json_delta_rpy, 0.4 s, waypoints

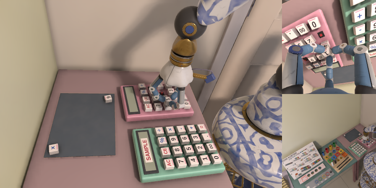R 374 -60 65, 0 0 -100, 74 68 0, 21, tips 0 -20 133, 14 8 132, -17 11 133. Base. Camera 561 385 505, -16 -73 -67, -99 11 11

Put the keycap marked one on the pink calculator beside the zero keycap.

{"arm": {"position": {"x": -34.8, "y": -2.8, "z": -5.8}, "rotation": {"roll": -0.4, "pitch": 0.5, "yaw": -9.0}, "grip": 0.04, "thumb": {"thumb_x": 0.0, "thumb_y": 2.3, "thumb_z": -1.3}, "index": {"index_x": 0.7, "index_y": 0.3, "index_z": -0.1}, "middle": {"middle_x": 2.2, "middle_y": -3.7, "middle_z": -2.0}}, "base": {"forward": 0.1, "left": -0.1, "turn_left": 0.0}}
